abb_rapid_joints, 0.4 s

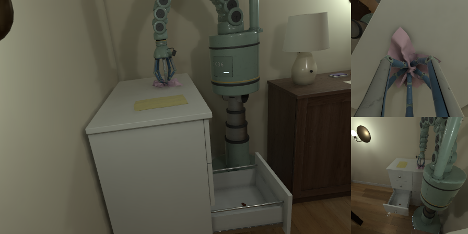R joints 33 15 -13 26 35 11 14, 426 -179 621, 1 -1 -100, 52 -86 2, 6, tips 0 -8 189, 9 -3 189, 5 7 189, -6 8 189, -9 -3 188. Torso joints 283. Camera 1360 754 910, -68 -65 -35, -65 75 -12
MoveAbsJ [32.6,14.7,-12.6,26.3,34.7,10.5,14.2], vmax, fine, tool0;
g_MoveTo 5.7;
Set_thumb [0.0,-8.5,189.1];
Set_index [9.4,-3.0,188.7];
Set_middle [5.4,7.4,189.0];
Set_ring [-5.6,7.7,188.7];
Set_little [-9.0,-2.9,188.5];
Set_torso [283.2];

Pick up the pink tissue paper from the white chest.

MoveAbsJ [18.8,10.4,-13.6,30.0,40.8,6.9,20.6], vmax, fine, tool0;
g_MoveTo 12.2;
Set_thumb [0.0,7.4,181.9];
Set_index [-13.6,3.9,177.5];
Set_middle [-8.7,-12.6,177.7];
Set_ring [8.4,-12.3,177.6];
Set_little [14.0,4.1,177.4];
